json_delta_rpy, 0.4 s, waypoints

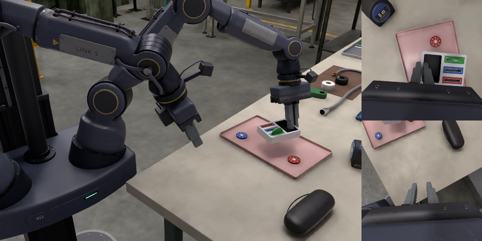R 388 242 187, 10 39 -91, 97 -25 0, 22. L 375 633 74, 33 -9 -94, -26 -96 0, 5. Camera 926 -205 638, -69 52 -50, 61 80 0

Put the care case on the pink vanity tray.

{"right": {"position": {"x": 0.0, "y": -0.1, "z": 0.0}}, "left": {"position": {"x": -1.1, "y": 8.3, "z": -21.9}, "rotation": {"roll": 0.1, "pitch": 0.0, "yaw": 0.0}, "grip": 0.00}}
